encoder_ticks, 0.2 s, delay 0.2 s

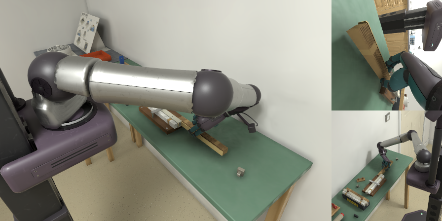R joints 52 93 62 67 141 -96 -4, 473 -71 43, 3 64 -77, -100 6 1, 24, tips 15 28 124, 23 67 125, 7 67 125, -10 43 56, -20 38 54. Torso joints 831. Base. Camera -29 -531 594, 50 66 -56, 77 -63 -5
2636,3105,2755,2813,3653,954,1998,24,15,28,124,23,67,125,7,67,125,-10,43,56,-20,38,54,831,0,0,2048

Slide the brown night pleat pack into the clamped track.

2599,3109,2768,2857,3666,1007,2059,9,16,45,119,23,59,123,6,60,123,-10,43,56,-20,38,54,831,0,0,2048
